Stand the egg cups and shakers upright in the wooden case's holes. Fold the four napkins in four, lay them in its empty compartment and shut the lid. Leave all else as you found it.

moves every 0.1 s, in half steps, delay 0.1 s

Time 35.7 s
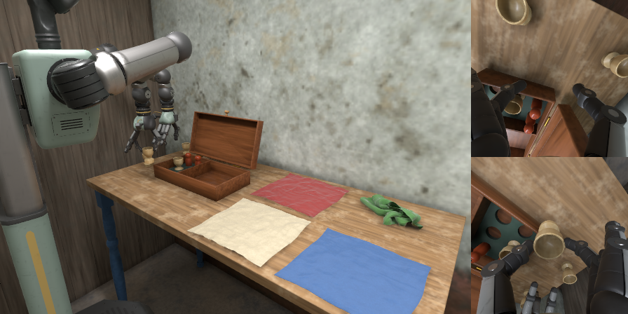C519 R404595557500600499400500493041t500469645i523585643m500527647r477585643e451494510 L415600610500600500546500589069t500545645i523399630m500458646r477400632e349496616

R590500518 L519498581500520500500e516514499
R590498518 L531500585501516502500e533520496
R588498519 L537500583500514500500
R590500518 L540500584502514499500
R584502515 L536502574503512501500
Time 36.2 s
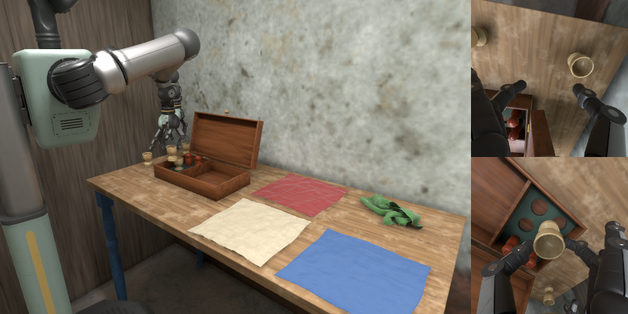C519 R427595563500600500400500493041t500469645i523585643m500527646r477585643e459492503 L421600631500600499559500581069t500545645i523399630m500458646r477400632e354499615

R575506513 L531506566503512501500e561534480
R549526509e512528500 L521520544e541540486
R522544505 L510534522502502499500
R506554498 L504530509
R500552496 L500520504
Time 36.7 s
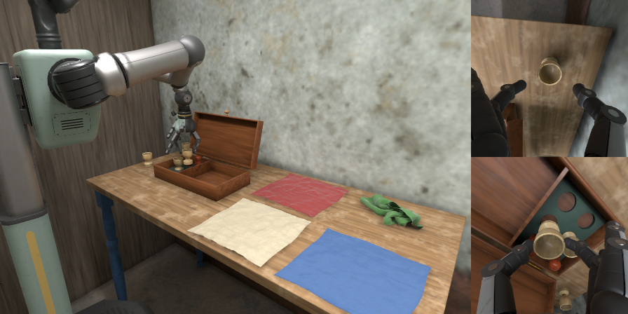C519 R443602566500600500400500493041t500469645i523585643m500527646r477585643e462497501 L428606647500600500565500576069t500545645i523399630m500458646r477400632e367507611

R498540497 L500508500
R499524498
R499510498
hold
hold
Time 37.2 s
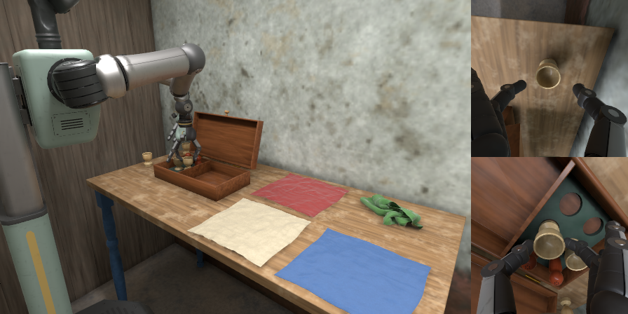C519 R443610566500600500400500493041t500469645i523585643m500527646r477585643e462504503 L428608647500600501565500576069t500545645i523399630m500458646r477400632e368509610

R499502498 L498504497t500498500m500502500r500497497
R499506498 L498510497t500495500m500505500
R499510498 L498516497
R499510498 L498520497t500498500i500499499m500502500r500497497
R499510498 L498522497t500495500i500500499m500508500r500498498e504526500
R499510498 L498522497t500498500i500499499m500502500r500496497e504526502
